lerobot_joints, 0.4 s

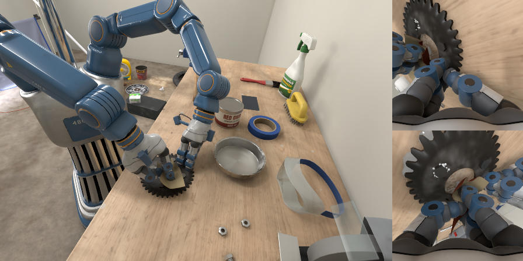R joints -11 68 16 61 -28 32 -52, 660 115 34, 36 41 -84, 0 90 44, 0, tips 0 2 104, 19 10 120, -18 10 120. L joints 26 55 23 68 -10 46 -73, 638 212 16, 25 -46 -85, -39 76 -52, 0, tips 0 -11 106, 12 -24 124, -16 -23 124. Torso joints 155. Camera 951 -3 447, -62 45 -65, 54 84 7
{"right_j1.pos": -11.4, "right_j2.pos": 67.8, "right_j3.pos": 16.0, "right_j4.pos": 61.1, "right_j5.pos": -28.3, "right_j6.pos": 32.2, "right_j7.pos": -52.4, "right_grip.pos": 0, "right_thumb_x.pos": 0.0, "right_thumb_y.pos": 2.1, "right_thumb_z.pos": 104.1, "right_index_x.pos": 19.0, "right_index_y.pos": 9.6, "right_index_z.pos": 120.2, "right_middle_x.pos": -18.4, "right_middle_y.pos": 9.7, "right_middle_z.pos": 120.3, "left_j1.pos": 25.5, "left_j2.pos": 55.3, "left_j3.pos": 22.7, "left_j4.pos": 68.3, "left_j5.pos": -9.9, "left_j6.pos": 46.3, "left_j7.pos": -73.0, "left_grip.pos": 0, "left_thumb_x.pos": 0.0, "left_thumb_y.pos": -10.7, "left_thumb_z.pos": 105.8, "left_index_x.pos": 12.2, "left_index_y.pos": -24.1, "left_index_z.pos": 124.0, "left_middle_x.pos": -15.7, "left_middle_y.pos": -23.0, "left_middle_z.pos": 124.1, "t1.pos": 155.3}

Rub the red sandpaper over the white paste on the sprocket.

{"right_j1.pos": -11.0, "right_j2.pos": 69.4, "right_j3.pos": 15.8, "right_j4.pos": 60.8, "right_j5.pos": -28.6, "right_j6.pos": 31.1, "right_j7.pos": -52.7, "right_grip.pos": 0, "right_thumb_x.pos": 0.0, "right_thumb_y.pos": 5.3, "right_thumb_z.pos": 101.3, "right_index_x.pos": 18.1, "right_index_y.pos": 4.9, "right_index_z.pos": 118.0, "right_middle_x.pos": -13.3, "right_middle_y.pos": 2.2, "right_middle_z.pos": 116.3, "left_j1.pos": 25.0, "left_j2.pos": 56.6, "left_j3.pos": 21.5, "left_j4.pos": 67.1, "left_j5.pos": -10.8, "left_j6.pos": 47.1, "left_j7.pos": -72.5, "left_grip.pos": 0, "left_thumb_x.pos": 0.0, "left_thumb_y.pos": -11.1, "left_thumb_z.pos": 105.8, "left_index_x.pos": 12.1, "left_index_y.pos": -8.8, "left_index_z.pos": 118.2, "left_middle_x.pos": -15.8, "left_middle_y.pos": -11.6, "left_middle_z.pos": 120.4, "t1.pos": 154.9}
